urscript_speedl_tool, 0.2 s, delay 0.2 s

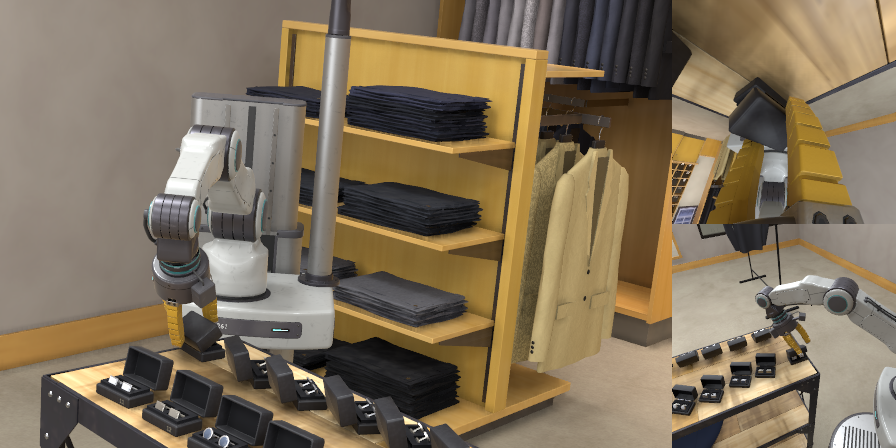R -197 560 1704, 5 84 54, -96 20 -22, 53. Camera 1546, 2 22 98, 100 -8 0

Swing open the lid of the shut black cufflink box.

speedl(in_tool([0.000, 0.000, 0.000, 0.00, 0.01, 0.00]), a=5)
rq_move(19)
